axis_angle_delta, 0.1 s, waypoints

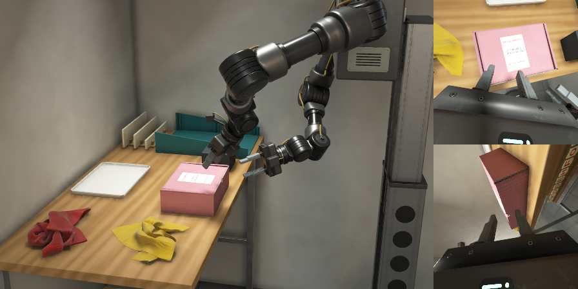R 414 12 90, 87 43 -24, -27 2 -96, 40. L 506 162 164, 52 -26 -82, -45 -89 0, 48. Base. Camera 208 1891 828, 15 -93 -33, -99 -16 0

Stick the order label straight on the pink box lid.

right position: -0.7 -1.6 1.1; rotation: 0.97 -0.12 -0.23 0.2
left position: -1.0 5.2 2.9; rotation: 0.16 0.47 0.87 0.7
base: 0.0 0.0 0.0
